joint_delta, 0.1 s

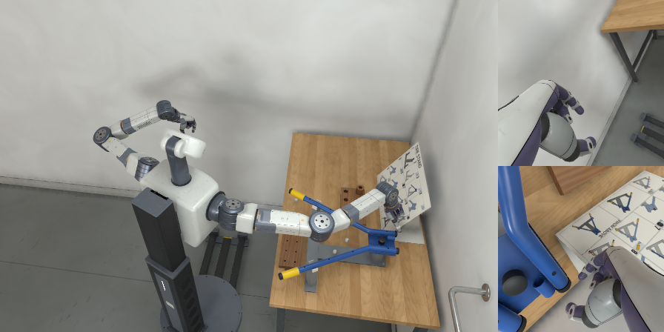R joints 78 67 -67 44 68 -72 -66, 533 -760 968, -21 -66 -72, 75 36 -55, 24, tips 15 19 124, 15 74 125, 6 43 74, -10 41 66, -22 40 59. L joints 57 81 -32 130 80 -83 37, 441 321 1082, 0 0 -100, -99 15 0, 24, tips 15 -19 124, 15 -74 125, 6 -43 74, -10 -40 66, -21 -39 60. Torso joints 674. Base. Camera -718 -882 2425, 58 42 -70, 56 -83 -3

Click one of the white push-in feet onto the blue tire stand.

R482577518630529476577488t501510498i501490498m500500500r500500499l501499501 L500502501502501500501501t500500500i499500501m500500499r500500500l500500500 B500500500
